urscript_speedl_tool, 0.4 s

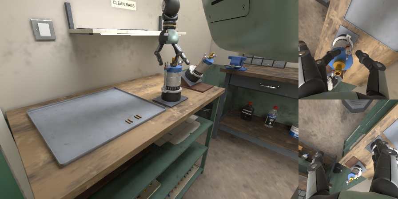R 394 -19 608, 0 100 0, -100 0 -1, 126, tips 0 -75 145, 23 74 147, 0 74 147, -23 74 147. L 88 126 733, 0 100 0, -95 0 32, 38, tips 0 29 145, 23 -101 131, 0 -27 147, -23 -96 135. Base. Camera 343, 1 40 92, 100 -2 0

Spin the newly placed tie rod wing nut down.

speedl(in_tool([0.000, 0.000, 0.000, 0.00, 0.00, 0.00]), a=5) # right
rq_move(0) # right
set_thumb([0.000, 0.000, 0.000]) # right
set_index([0.000, 0.000, 0.000]) # right
set_middle([0.000, 0.000, 0.000]) # right
set_ring([0.000, 0.000, 0.000]) # right
speedl(in_tool([0.003, 0.003, -0.004, 0.00, 0.00, 0.00]), a=5) # left
rq_move(178) # left
set_thumb([0.000, 0.000, 0.000]) # left
set_index([0.000, -0.002, -0.002]) # left
set_middle([0.000, 0.000, 0.000]) # left
set_ring([0.000, -0.007, -0.006]) # left
set_base([0.000, 0.000, 0.000])
